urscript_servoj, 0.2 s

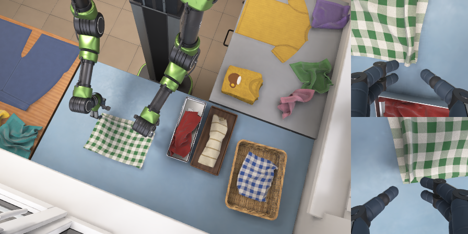R joints -11 2 74 6 -107 12, 417 -147 83, 16 0 -99, 99 0 16, 34, tips 0 -26 145, 12 25 147, -12 25 147. L joints -12 1 76 6 -107 12, 407 146 83, 15 1 -99, -99 0 -15, 34, tips 0 26 146, 12 -25 147, -12 -25 147. Torso joints 833. Base. Camera 571 332 1268, -22 -7 -97, -35 94 1
servoj([-0.1999, 0.0398, 1.2967, 0.1052, -1.8638, 0.2068]) # right
rq_move(186) # right
set_thumb([0.000, -0.026, 0.145]) # right
set_index([0.012, 0.025, 0.147]) # right
set_middle([-0.012, 0.025, 0.147]) # right
servoj([-0.2062, 0.0178, 1.3221, 0.1067, -1.8719, 0.2122]) # left
rq_move(187) # left
set_thumb([0.000, 0.026, 0.146]) # left
set_index([0.012, -0.025, 0.147]) # left
set_middle([-0.012, -0.025, 0.147]) # left
set_torso([0.833])
set_base([0.000, 0.000, 0.0000])

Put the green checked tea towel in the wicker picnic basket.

servoj([-0.1926, 0.0370, 1.3034, 0.1224, -1.8561, 0.2181]) # right
set_middle([-0.012, 0.024, 0.147]) # right
servoj([-0.2121, 0.0154, 1.3268, 0.0895, -1.8702, 0.1880]) # left
rq_move(186) # left
set_middle([-0.012, -0.024, 0.147]) # left
